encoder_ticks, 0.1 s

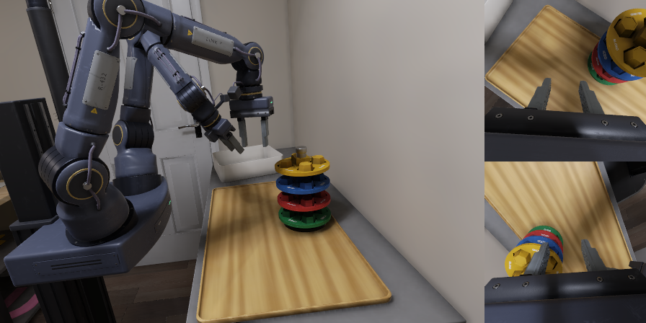R joints -41 36 -16 83 -9 71 146, 466 -25 1109, 0 0 -100, -90 43 0, 51. L joints -41 20 -6 125 -66 52 -69, 411 125 1062, 50 29 -82, 50 -86 0, 44. Torso joints 578. Base. Camera 406 -795 1289, 2 96 -29, 99 -6 -10
1583,2452,1864,2997,1947,2861,3708,51,1586,2281,1985,3471,1301,2638,1261,44,578,0,0,2048

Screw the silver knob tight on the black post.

1579,2437,1861,3037,1944,2841,3712,51,1586,2282,1985,3471,1300,2637,1261,44,578,0,0,2048
